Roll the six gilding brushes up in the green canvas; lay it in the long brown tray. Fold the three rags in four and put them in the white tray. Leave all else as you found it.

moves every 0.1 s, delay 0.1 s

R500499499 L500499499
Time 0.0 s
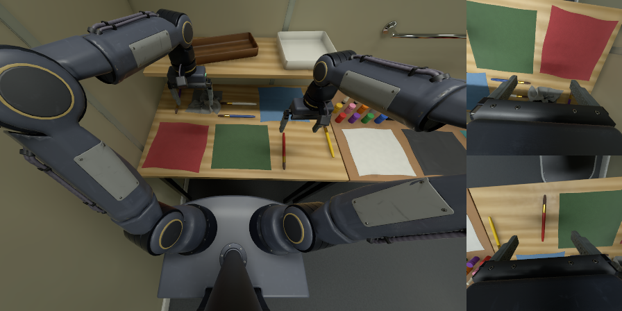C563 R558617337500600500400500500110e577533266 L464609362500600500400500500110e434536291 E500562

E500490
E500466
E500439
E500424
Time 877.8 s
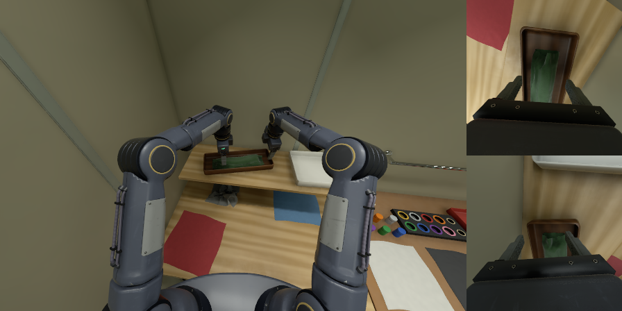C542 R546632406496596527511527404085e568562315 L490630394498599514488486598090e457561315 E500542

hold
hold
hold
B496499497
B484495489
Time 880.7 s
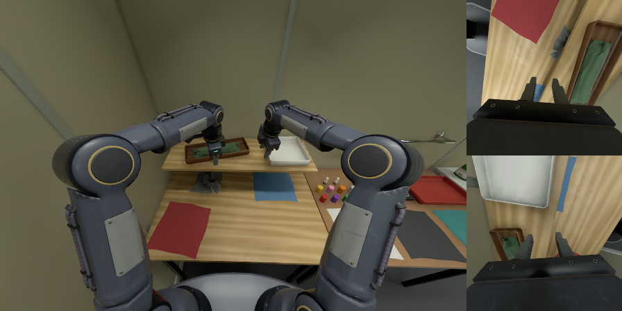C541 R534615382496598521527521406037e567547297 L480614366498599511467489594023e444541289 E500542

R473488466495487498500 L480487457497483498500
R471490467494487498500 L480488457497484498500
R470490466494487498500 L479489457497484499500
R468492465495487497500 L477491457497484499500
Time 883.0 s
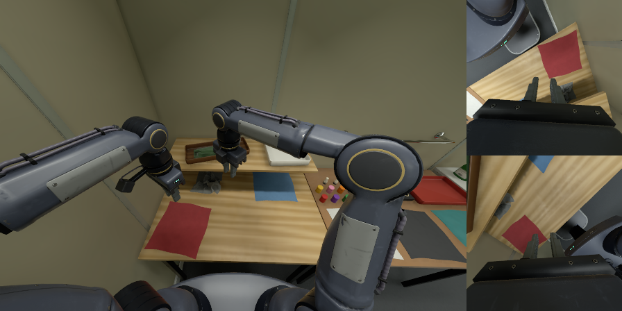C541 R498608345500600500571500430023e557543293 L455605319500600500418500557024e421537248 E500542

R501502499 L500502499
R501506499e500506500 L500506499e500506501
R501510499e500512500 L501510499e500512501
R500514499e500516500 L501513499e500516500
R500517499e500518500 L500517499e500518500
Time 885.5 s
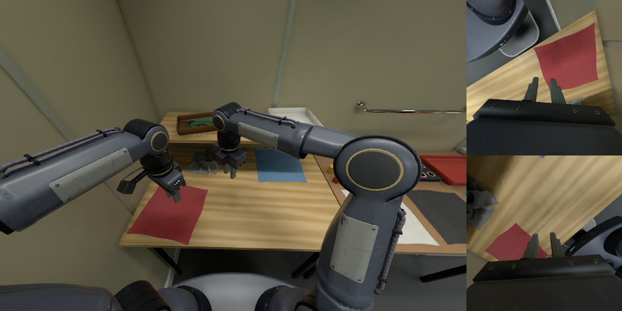C542 R498613345500600500571500429023e556548293 L454611319500600500418500558024e421542249 E500542

R500521499e500522501 L500521499e500521500
R500520499e500521500 L500520499e500521500
R501520499e500521500 L501520499e500521500
R501520499e500521500 L501520499e500521500
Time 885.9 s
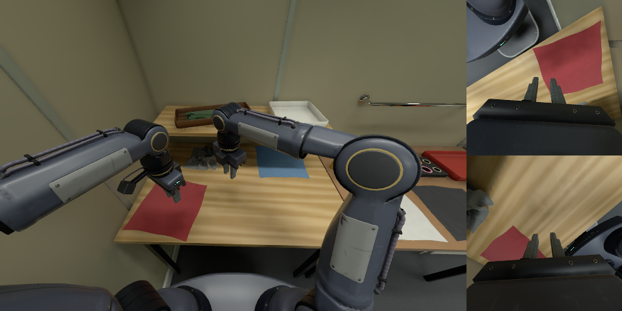C542 R495611346500600500571500429023e553545295 L451609320500600500418500558024e418539250 E500542

R501521499e500521500 L501521499e501521500
R500521499e500522500 L500521499e501521500
R500518499e500522500 L500518499e500521500
R500514499e500521500 L501514499e499521499
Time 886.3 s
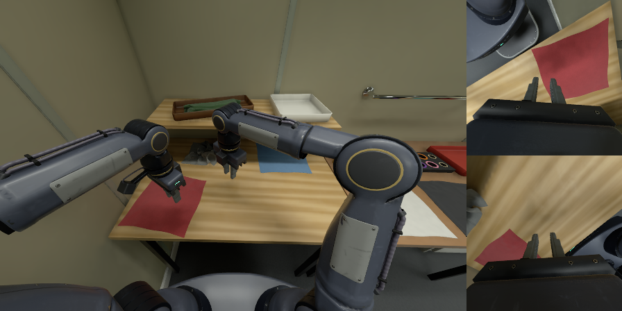C542 R495614346500600500571500430023e553549294 L451611319500600500418500557024e418543249 E500542

R501510499e500515499 L501510499e499516500
R501505499e500508500 L500506499e500508500
hold
L500500499
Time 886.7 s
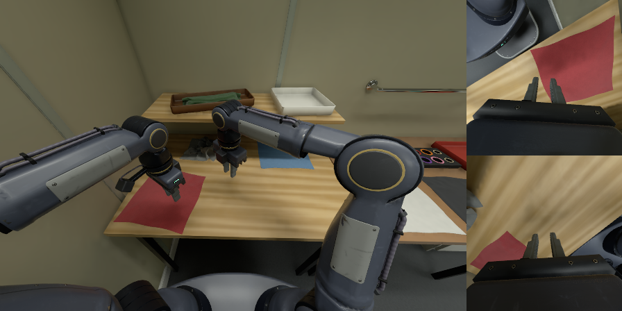C543 R497611345500600500570500429023e555547292 L453608319500600500419500558024e419541249 E500542

hold
hold
R493506502500497500500 L501505495500497500500
R484513505500493500500 L502511491500494500500
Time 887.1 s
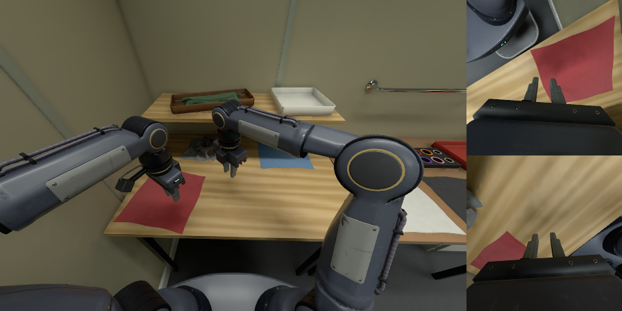C543 R496612345500600500572500430023e554547293 L453609318500600500418500557024e418541249 E500542

R475521509500489500500 L502518487500490500500
R468526512500485500500 L503524483500487500500
R465528514500482500500 L503527482500485500500
R467526515501481501500 L503526483500484500500
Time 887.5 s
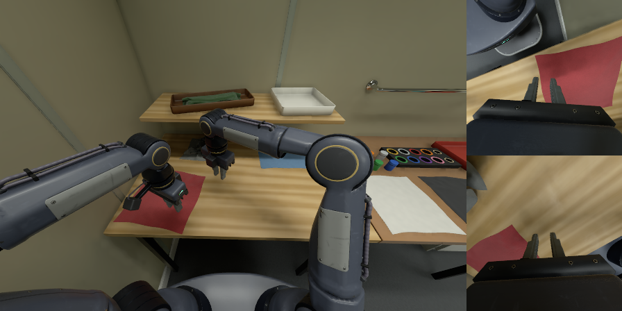C543 R483622350501600499585499447023e544554303 L454619312500600500409500541024e417541246 E500542

R471523516501482501500 L503526485500485500500
R473521517500484500500 L502526486500486500500
R475517519500487500500 L501525488500490500500
R477515520501488501500 L501525489500493500500
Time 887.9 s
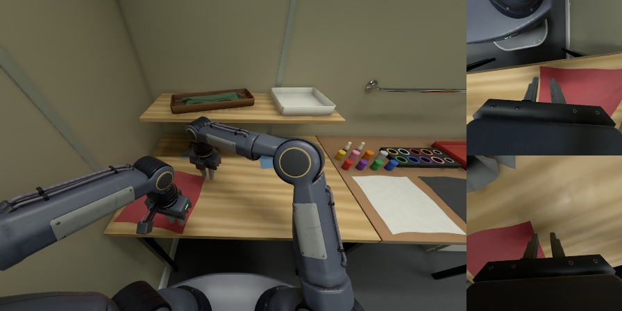C543 R471631358501600499595499468023e532564312 L454630306500600500403500522024e417542245 E500542

R484513515501490501500 L501521493500496500500
R491511509500492500500 L501515496500498500500
R496510504500495500500 L501510498
R499509501 L501508499
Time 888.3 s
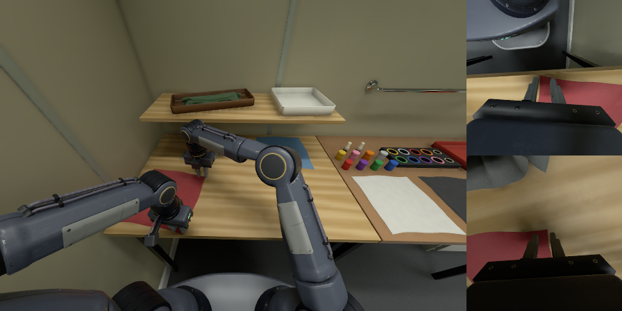C543 R466637363500600499598499480023e527571315 L454638304500600500402500518024e418541247 E500542

R501506499 L501505500
R502505499 L501503500
hold
R501501499
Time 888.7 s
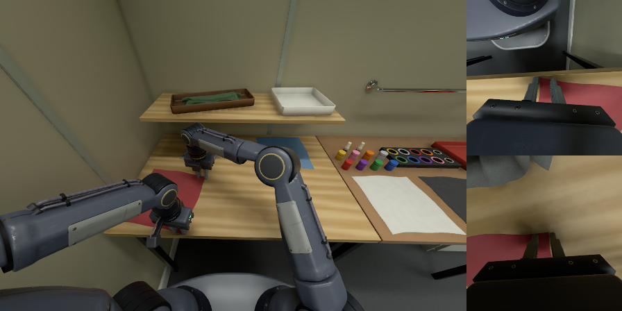C543 R466639363500600500598500480023e527571316 L455639305500600500402500518024e418541248 E500542

hold
hold
R501501499500500500497 L500501499500500500497
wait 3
R501501499500500500497 L501501499500500500497
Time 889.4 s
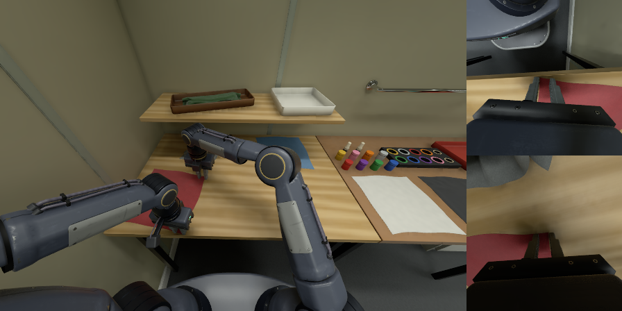C543 R466639363500600500598500480020e527571316 L454639305500600500402500518021e418541248 E500542

hold
R501501499500500500497 L501501499500500499497
hold
R501501499500500500497 L501501499500500500497
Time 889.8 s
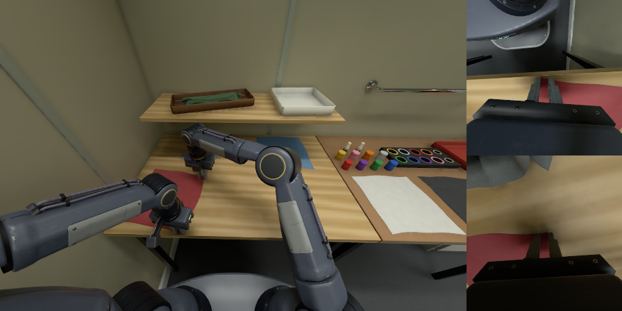C543 R466639363499600500598501480016e527571316 L454639305500600500402500518016e418541248 E500542

hold
R501501499500500499497 L501501498500500500497
hold
R501501499500500500497 L501501499500500500497
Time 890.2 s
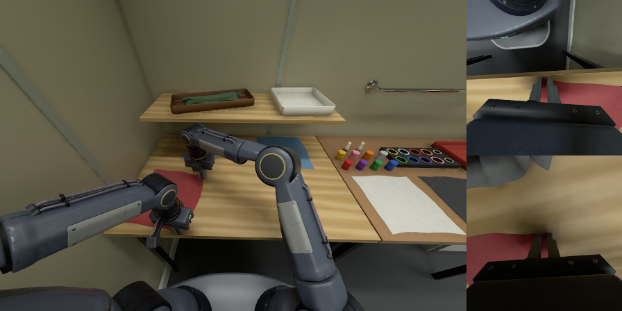C543 R466639363500600500598500480011e527571316 L454639305500600500402500518011e418541248 E500542

hold
R501501499500500500497 L501501499500500500497
hold
hold
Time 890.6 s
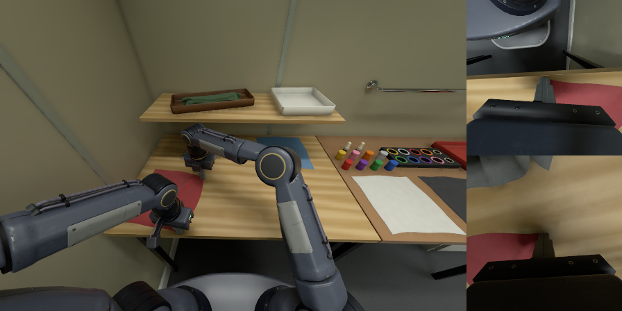C543 R466639363500600500598500480000e527571316 L455639305500600501402500518000e418541248 E500542

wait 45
R501499499 L501499498
R501496499 L501496498
R501493499 L500493499
R500491499 L500491500
R500493499 L501493499
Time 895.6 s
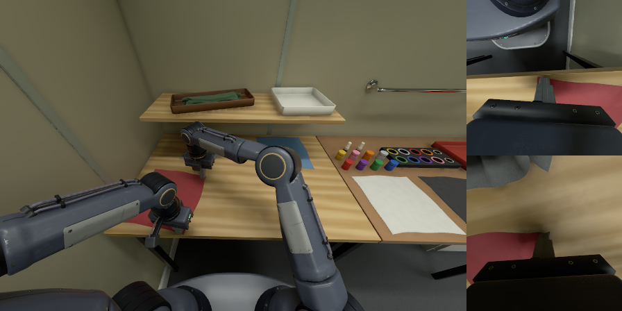C543 R466637363500600500598500480000e527570315 L454637305500600500402500518000e417541246 E500542

R501495499 L501495499
hold
hold
hold
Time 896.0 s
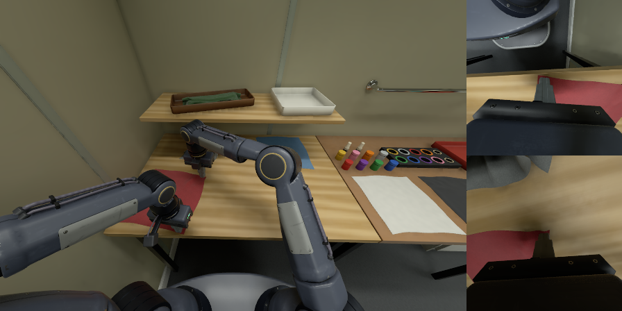C543 R466636363500600500598500480000e527570315 L454636305500600500402500518000e417541245 E500542

R499499500500500500534 L500500500500500500534
R498499500 L499500501
R497500499 L498500502
R497501499 L498500502
R498501499 L498501502
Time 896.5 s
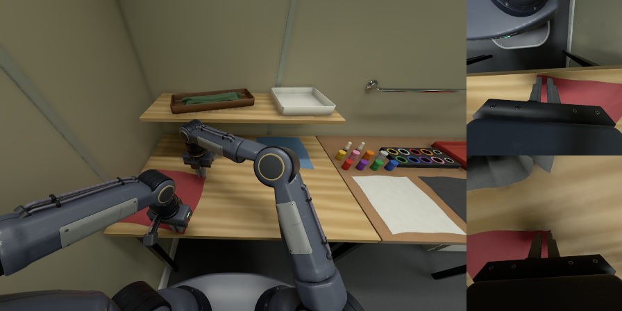C543 R465636363500600500598500480018e526571315 L454636305500600500402500518017e417541246 E500542

R499501499 L499501501
R500503499 L500503501
R500505499 L500505500
R501506500 L501506499
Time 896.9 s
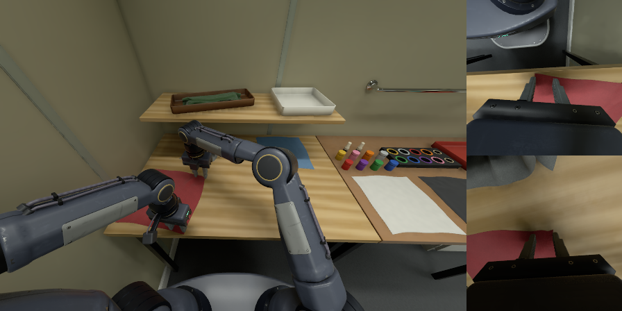C543 R464637363500600500598500480034e525571315 L453637306500600500402500518034e418541247 E500542

R501505499 L501505499
R501504499 L501504499
R501502499 L500502499
R501502499
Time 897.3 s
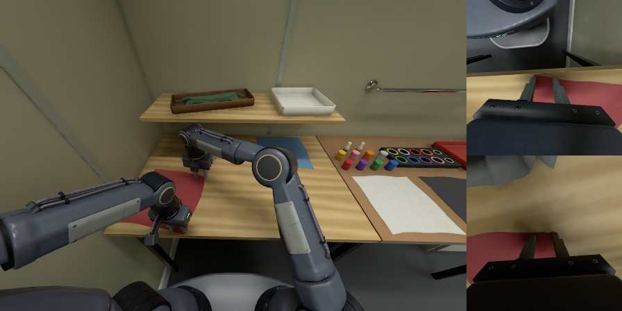C543 R464639363500600500598500480034e526572316 L453639306500600500402500518034e418541248 E500542

L501501499
hold
hold
R501502499500500500497 L501501499500500500497
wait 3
L500501499500500500497
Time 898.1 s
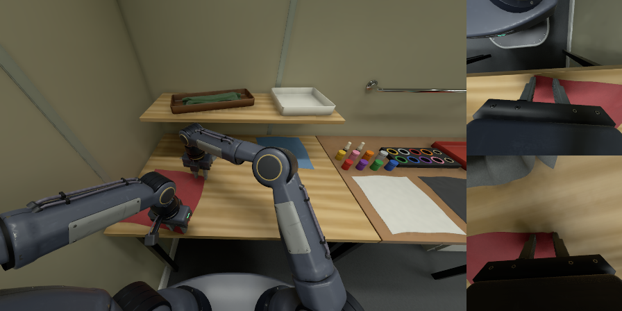C543 R464639363500600500598500480031e526572316 L453639306500600501402500518031e418541248 E500542

R501502499500500500497
L501501499500500500497
R500502500500500500497
L501501499499500500497
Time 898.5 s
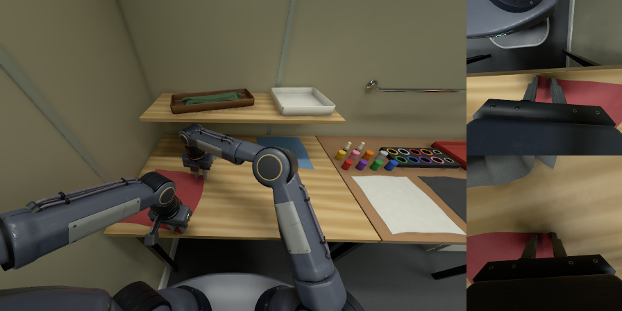C543 R464639363500600500598500480025e526572316 L453639306500600501402500518026e418541248 E500542

R501502499500500500497
L500501499500500500497
R501502499500500500497
L501501499500500500497
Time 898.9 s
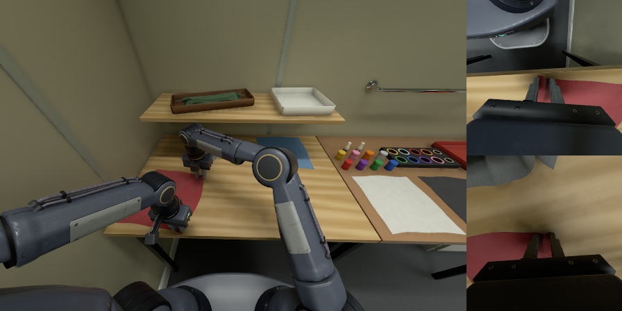C543 R464639363500600500598500480020e526572316 L453639306500600500402500518020e418541248 E500542

R500502499500500500497
L501501499500500500497
R501502499500500500497
L500501499500500500497
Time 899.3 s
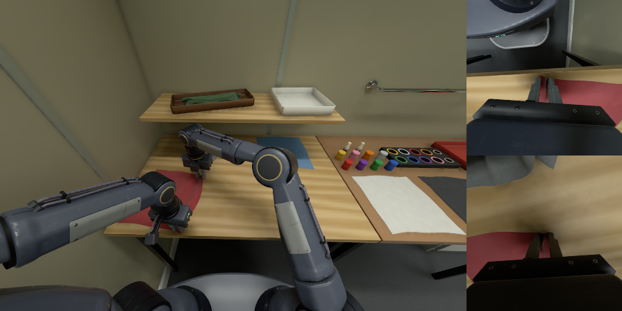C543 R464639363500600500598500480014e526572316 L453639306500600500402500518015e419541249 E500542

R501502499500500500497
L500501498500500500497
R500502499499500500497
L501501499500500500497
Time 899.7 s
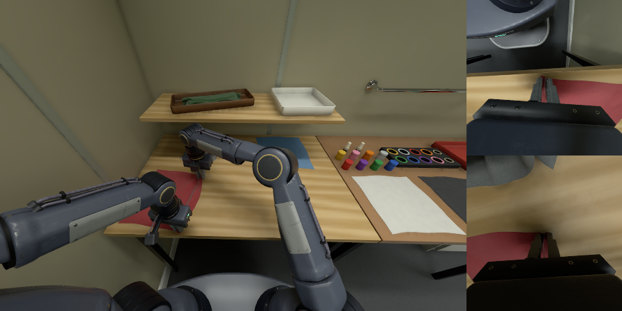C543 R464639363500600500598500480008e526572316 L453639306500600500402500518008e418541248 E500542

R500502499500500500497
hold
R501502499500500500497
hold
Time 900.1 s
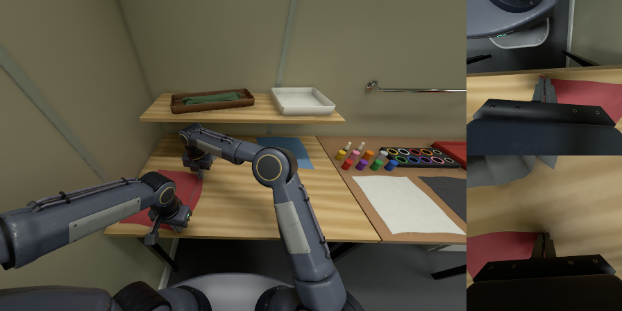C543 R464639363500600500598500480002e526572316 L453639306500600500402500518002e419541248 E500542

hold
R505499498500502500506 L502498499500502500497
R511496497500505500500 L502494499500505500500
R518490496500508500500 L504487499500509500500
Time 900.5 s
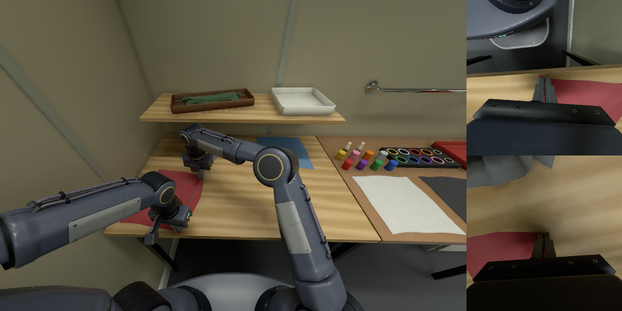C543 R466639363500600500597500477002e528570315 L453638306500600500402500521002e418541248 E500542

R523484494500509500500 L505481500500512500506
R527480492500511500500 L505478500500514500500
R531478491500513500500 L506477501500515500500
R534475489500515500500 L506477503500515500500
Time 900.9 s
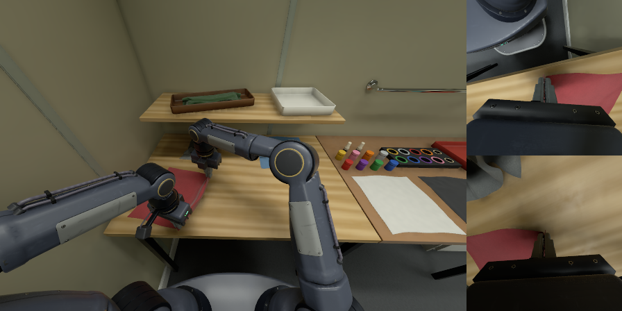C543 R477631360499600500592501461002e537562311 L455629307500600500409500541002e417542245 E500542

R536474488499516500500 L506477504500515500500
R538471487499517499500 L507476505500515500500
R539470486500517499500 L508475505500515500500
R538470486500516500500 L509474504500514501500
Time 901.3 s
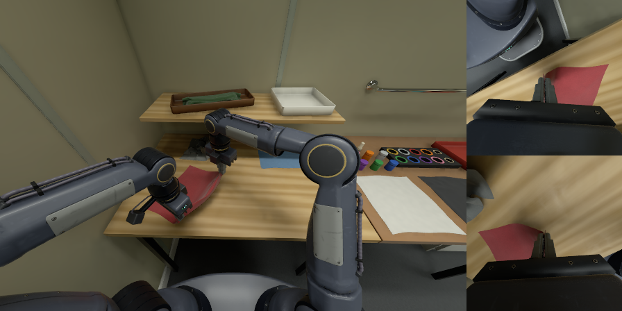C543 R490621355500600500582500442002e547555304 L457620309500600500418500558002e416542245 E500542

R537469485500514500500 L510473502500514501500
R536467485499513500500 L514469502500513500500
R534466485499511500500 L517465501500511500500
R535464485500510500500 L521462501500511500500
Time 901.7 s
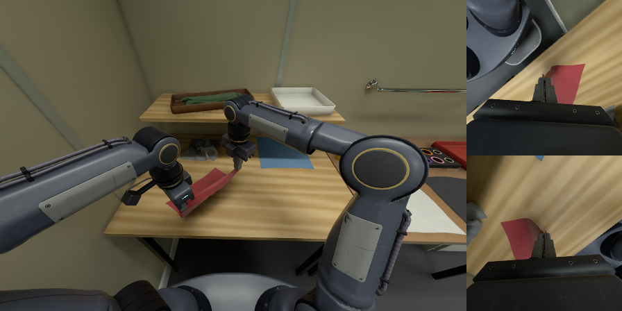C543 R506607349499600500568500426002e558547293 L462608310500600500431500573002e417541247 E500542

R534465484500510499500 L524463500500511500500
R533468484500510499500 L525466500500511500500
R534470484500510500500 L526468500500510500500
R534474484500509500500 L527473499500509500500
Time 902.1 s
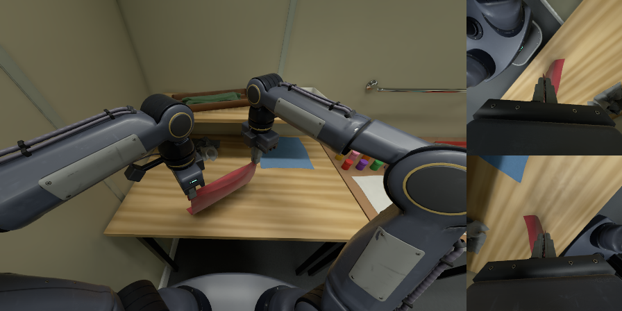C543 R520593343500600500556500417002e565543281 L472592311500600500444500583002e420540252 E500542

R534478484500507500500 L527478498500507500500
R535481484500506500500 L528482496500505500500
R535483484499505499500 L528484494500504500500
R533486485499504499500 L528486492500504499500
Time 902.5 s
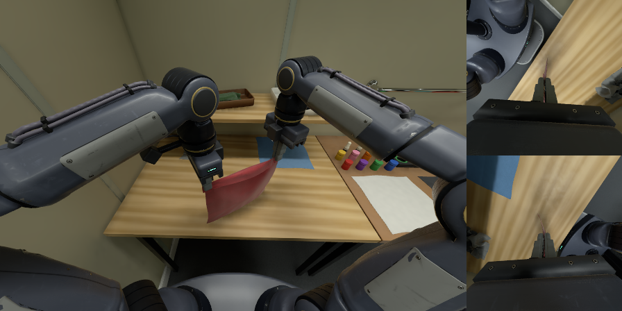C543 R537583335500600500546500411002e573540267 L486582309499600500453500588002e427538260 E500542

R529488487500503500500 L526489492500504499500
R526491488500503500500 L524492492500503500500
R520494491500502500500 L519495493500502500500
R514497493500502499500 L513497495
